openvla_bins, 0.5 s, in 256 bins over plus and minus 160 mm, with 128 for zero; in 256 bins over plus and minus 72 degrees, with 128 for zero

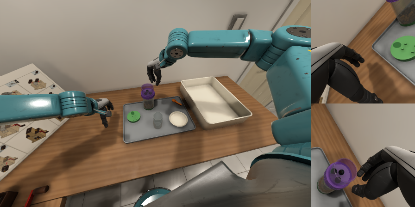R -4 -111 532, 0 68 73, -60 -58 54, 20, tips 15 29 125, 21 64 126, 4 65 126. L -233 62 524, 0 69 72, 7 72 -69, 89, tips 15 5 125, 21 -99 125, 4 -98 126. Base. Head -24 47. Camera 1333, 0 -68 -74

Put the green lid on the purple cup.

181 128 139 128 76 73 54 128 128 128 128 128 128 128 128 128 200 119 166 129 129 128 235 128 128 128 128 128 128 128 128 128 128 128 128 128 128
